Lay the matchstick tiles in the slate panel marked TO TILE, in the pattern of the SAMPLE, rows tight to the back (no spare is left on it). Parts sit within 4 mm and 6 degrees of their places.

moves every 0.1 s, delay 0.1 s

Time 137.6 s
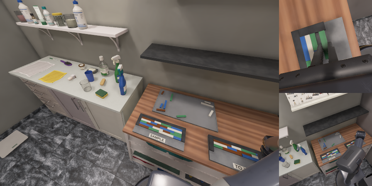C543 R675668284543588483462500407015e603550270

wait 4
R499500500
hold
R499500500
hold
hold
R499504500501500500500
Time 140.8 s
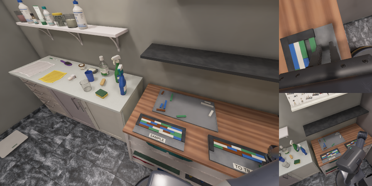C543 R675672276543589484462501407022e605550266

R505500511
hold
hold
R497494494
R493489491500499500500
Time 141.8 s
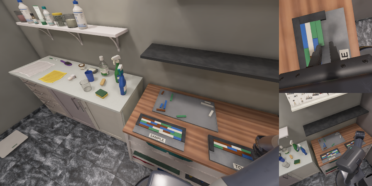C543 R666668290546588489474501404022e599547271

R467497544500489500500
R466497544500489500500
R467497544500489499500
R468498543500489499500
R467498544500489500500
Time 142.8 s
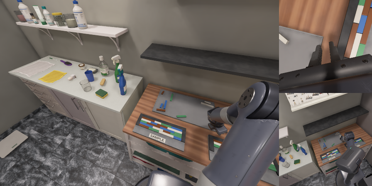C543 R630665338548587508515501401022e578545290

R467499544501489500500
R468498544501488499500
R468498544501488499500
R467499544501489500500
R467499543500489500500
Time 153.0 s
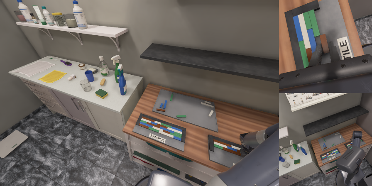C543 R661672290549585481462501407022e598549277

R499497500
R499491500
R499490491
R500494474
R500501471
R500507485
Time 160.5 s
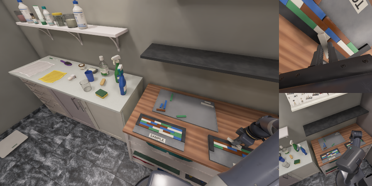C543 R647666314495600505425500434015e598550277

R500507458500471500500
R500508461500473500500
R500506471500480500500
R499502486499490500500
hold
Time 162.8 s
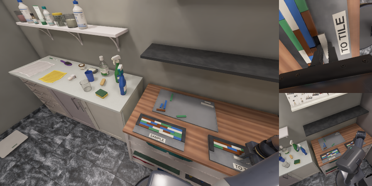C543 R648673296493600503462500408015e604550269

R500500499500500500507
hold
hold
R500496500
R499490500
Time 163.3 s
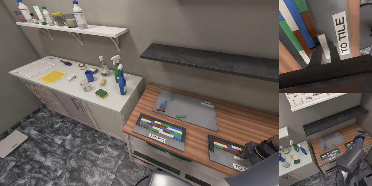C543 R648673295493600503462500408022e604550269

R495489493
R489494479
R489502476
R494507486
R500508501
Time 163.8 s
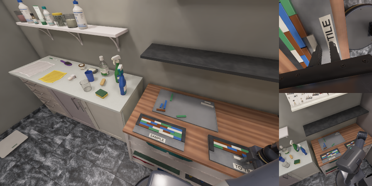C543 R645671289493600503462501408022e601547265

R506505512
R507501513
hold
R500500501
R500500501
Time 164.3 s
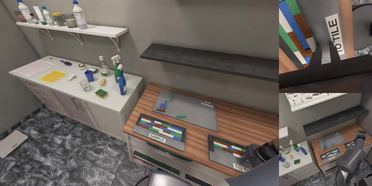C543 R647673292493600503462500407022e603549268

hold
R498497497
R496491491
R489488498501503499500
R481490516500509499500
R474493532499513500500
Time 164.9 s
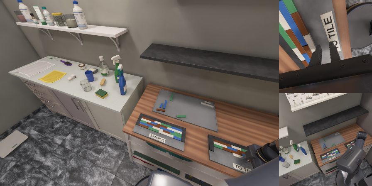C543 R644670292494600504459501409022e600546266

R470494539500515500500
R468495541500516499500
R468495541500516499500
R468496541500516500500
R468496541500516500500
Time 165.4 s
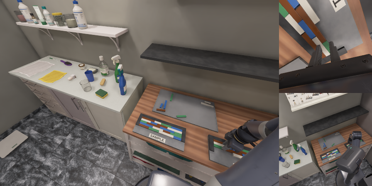C543 R627667313497600504434501425022e590543275

R469496542500516500500
R469497541500516500500
R469498541500516500500
R468498541500516500500
R469498541500516500500
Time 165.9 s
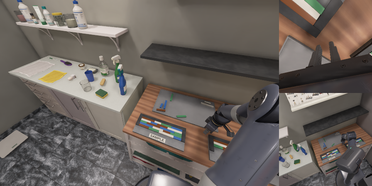C543 R610665336498600504415501447022e580544285

R468498542500516500500
R469499541500516500500
R469499540500516500500
R468500541500516500500
R468500542500516500500
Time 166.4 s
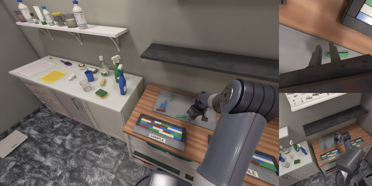C543 R593665358500600503403501475022e571548297

R469500542500517500500
R469500541500516501500
R468501541500516501500
R469502540500516500500
R469502541500516500500
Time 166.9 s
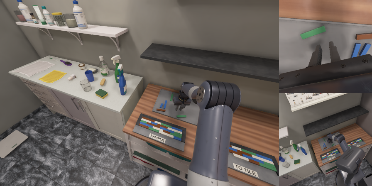C543 R575666381500600502400500505022e563558310

R469502540500516501500
R471503538500515501500
R473504535500514500500
R480504525500510500500
R491501511
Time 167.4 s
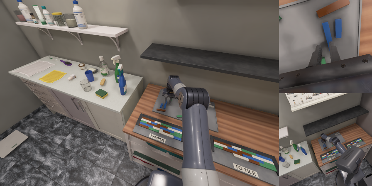C543 R559668402500600500405500532022e555575322

hold
hold
hold
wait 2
R501498498
hold
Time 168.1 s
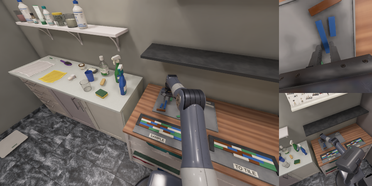C543 R558668404500600500406500534022e554579324

R501499499
hold
R501499499
R501500499
R500507498
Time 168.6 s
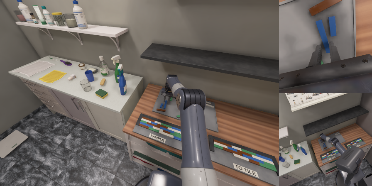C543 R559668403500600500406500534022e554579324

R500514498500501501500
R500515498
R500512499
R500507499
hold
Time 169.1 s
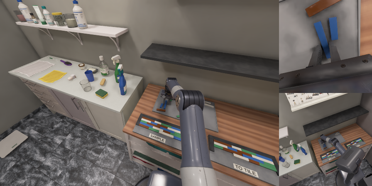C543 R558675403499600500406499535022e554582325

hold
hold
R500499499500500500478
hold
hold
hold
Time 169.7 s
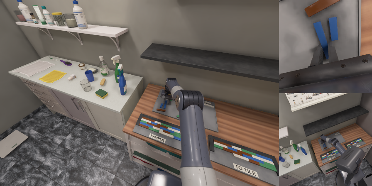C543 R558675403499600500406499535015e554582326

R500494499
R501487499
R506483491501496500500
R515485476500490500500
R523487463500485500500
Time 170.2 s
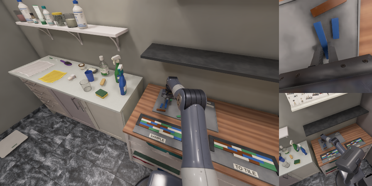C543 R560670401499600501405499530015e555579324

R528490458500482500500
R529492455500481500500
R528494456499481500500
R528494456499481500500
R529495455500481500500
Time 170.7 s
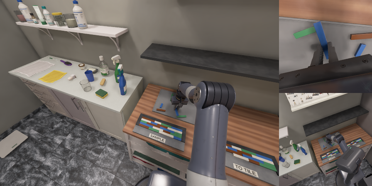C543 R575666379499600500400499497015e561560311

R529495454500481500500
R529496455499481499500
R529497456499481499500
R529498455500481500500
R529499456500481500500
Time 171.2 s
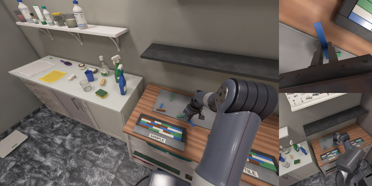C543 R591664355500600500408500462015e569549298

R529500456500480500500
R528500455500480499500
R528501456500481499500
R528502456499481500500
R529503456499481500500
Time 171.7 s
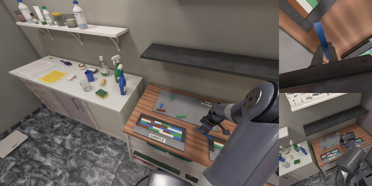C543 R606665331500600501427500431015e576542286

R528504456500481499500
R528505455500480499500
R527506457500481500500
R525507462499483500500
R518506473499488499500
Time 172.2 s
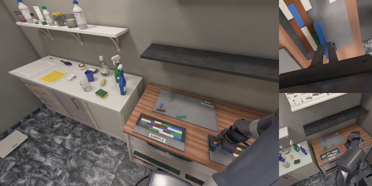C543 R621668308499600501455501411015e584540275

R508503488500494499500
R501500497
hold
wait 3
R499500501
hold
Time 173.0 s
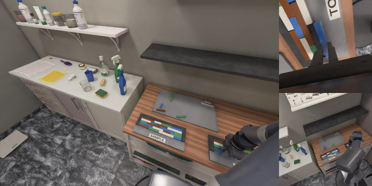C543 R625669303500600501463501407015e587541273

hold
hold
R500505500
R500510500499501500500
R500510501
R500507501500500500500
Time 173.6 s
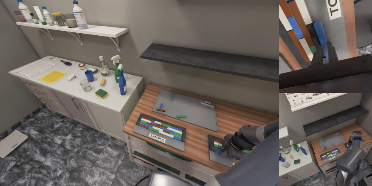C543 R624671304500600500462500408015e588542274

R500503502
R501500502
R501500502
R500500501
hold
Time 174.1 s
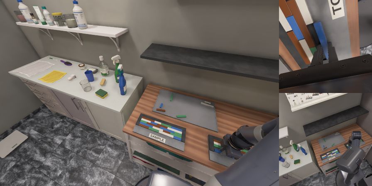C543 R625673305500600500462500408015e590544276

hold
R500500500500500500510
R500500499500500500507
hold
hold
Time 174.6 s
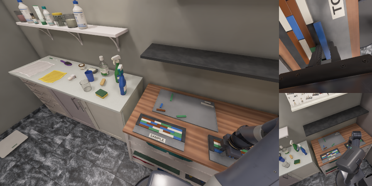C543 R625673305500600500462500408022e590544276

R499499500
R499494500
R500489497
R500491482
R499498470
R499505477
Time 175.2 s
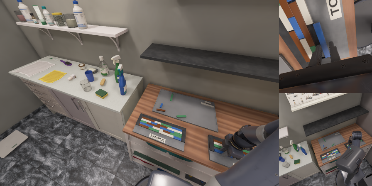C543 R625670302500600500462500407022e588541273

R500508493
R503507507
R506502514
R505500511
hold
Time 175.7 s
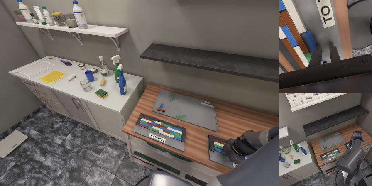C543 R626673299500600500462500407022e590543273

R500500500
hold
R499499499
R497494494
R494489492500499500500
R485489507500494500500
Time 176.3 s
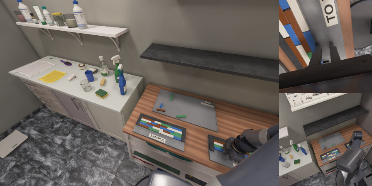C543 R626672299500600500462500407022e590542272

R476491526500488500500
R470493538500484500500
R468494542500482500500
R467494542500482501500
R467495543500482501500
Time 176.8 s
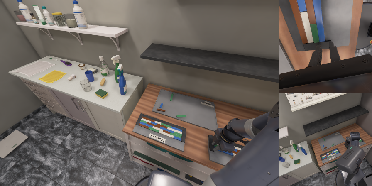C543 R613668313501600500484500401022e580540277

R466496544501481500500
R467496543501481500500
R468497542500482501500
R467498543500482501500
R467498544501482501500
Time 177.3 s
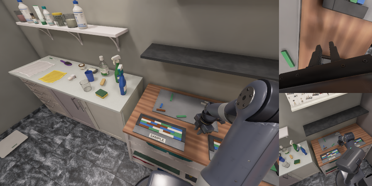C543 R595665336500600499518499402022e571542288

R467498544501481500500
R467499543501481500500
R467500543501482501500
R467500543500482501500
R467500543500482500500
